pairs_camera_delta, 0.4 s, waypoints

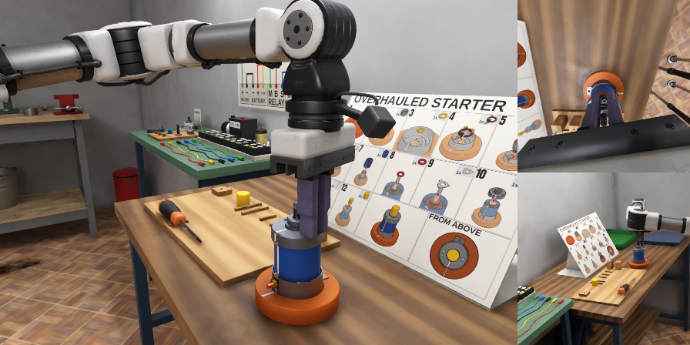R 68 64 443, 2 97 24, -67 19 -72, 13. Camera 298, -2 -97 -25

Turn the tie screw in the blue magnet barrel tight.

rotation rx=-0.1 ry=-8.9 rz=-2.3 grip=-13
